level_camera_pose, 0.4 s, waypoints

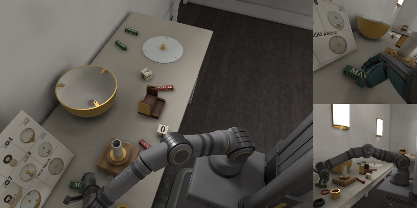R -246 949 315, -50 87 6, 13 0 99, 29, tips 13 18 105, 18 59 106, 4 60 106. Base. Camera 1759, 4 79 61, 100 -5 0
R438737329450587506513500599029t500500500i500500500m500500500 B500500500

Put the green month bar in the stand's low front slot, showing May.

R438740329450586506512501599004t500508500i500490500m500491500
